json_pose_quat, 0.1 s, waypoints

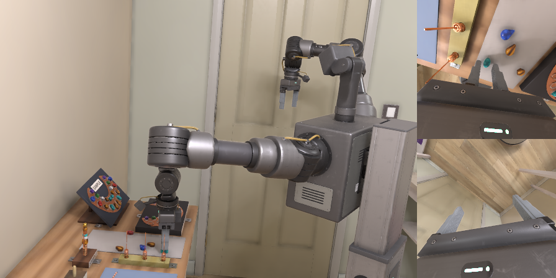R 479 -445 384, 0 0 -100, 0 100 0, 110. L 402 425 33, 0 0 -100, 71 -70 0, 25. Base. Camera -429 1326 670, 59 -77 -23, -78 -62 7
{"right": {"position": [0.479, -0.445, 0.384], "rotation": [0.000, 0.000, -1.000, 0.000], "gripper": 0.110}, "left": {"position": [0.402, 0.425, 0.033], "rotation": [0.001, 0.922, 0.386, 0.002], "gripper": 0.025}, "base": [0.000, 0.000, 0.000]}

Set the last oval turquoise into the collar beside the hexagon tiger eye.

{"right": {"position": [0.479, -0.446, 0.385]}, "left": {"position": [0.401, 0.425, 0.023]}}
